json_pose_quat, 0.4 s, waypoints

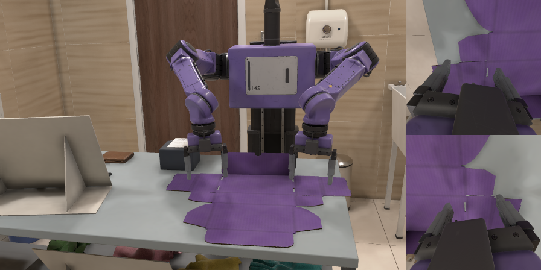R 649 -165 62, 3 4 -100, 21 -98 -4, 94. L 647 129 62, 2 -5 -100, -19 -98 4, 94. Base. Camera 1769 61 493, -94 -20 -26, -19 98 -4
{"right": {"position": [0.649, -0.165, 0.062], "rotation": [0.020, -0.994, -0.108, -0.015], "gripper": 0.094}, "left": {"position": [0.647, 0.129, 0.062], "rotation": [0.024, 0.995, -0.096, 0.012], "gripper": 0.094}, "base": [0.000, 0.000, 0.000]}

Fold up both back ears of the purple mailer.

{"right": {"position": [0.664, -0.165, 0.045], "rotation": [0.040, -0.998, -0.040, -0.001]}, "left": {"position": [0.661, 0.130, 0.045], "rotation": [0.041, 0.999, -0.031, 0.001]}}
